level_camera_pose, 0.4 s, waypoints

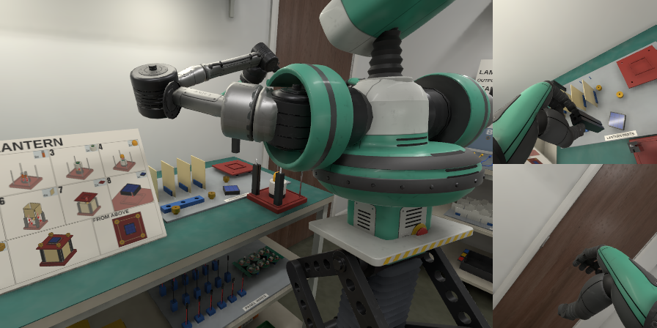R 420 85 1233, -26 77 59, -32 -64 70, 71, tips 15 4 125, 21 90 125, 4 90 125, -12 90 122, -27 91 109. L -29 146 899, 0 100 0, 82 0 -57, 6, tips 15 -31 124, 16 -60 125, 7 -45 63, -10 -42 56, -22 -42 51. Base. Camera 416, 1 30 95, 100 -4 0
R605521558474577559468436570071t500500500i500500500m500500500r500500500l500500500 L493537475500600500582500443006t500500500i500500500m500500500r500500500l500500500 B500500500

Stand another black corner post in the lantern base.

Rt500501500r500499500l500502500 L493537475500600500582500443000t504473489i504524489r500500501l501501501 B477485474
